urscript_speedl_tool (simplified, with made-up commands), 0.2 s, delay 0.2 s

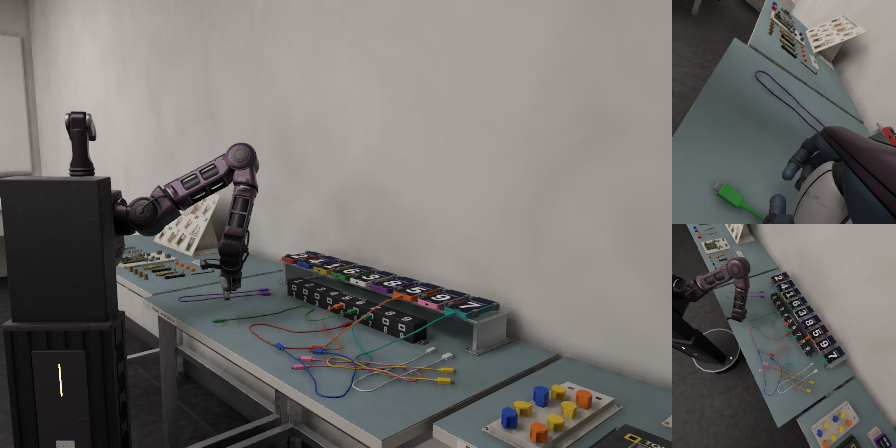R -320 501 1601, 0 100 0, -26 0 97, 8, tips 15 25 91, 15 54 92, 6 37 62, -8 34 56, -18 33 50. Base. Camera 569, 0 17 99, 100 -1 0

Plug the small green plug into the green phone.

speedl(in_tool([0.004, 0.001, 0.066, 0.00, 0.00, 0.00]), a=5)
rq_move(229)
set_thumb([0.000, 0.000, 0.000])
set_index([0.000, 0.000, 0.000])
set_middle([0.000, 0.000, 0.000])
set_ring([0.000, 0.000, 0.000])
set_little([0.000, 0.000, 0.000])
set_base([0.000, 0.000, 0.00])
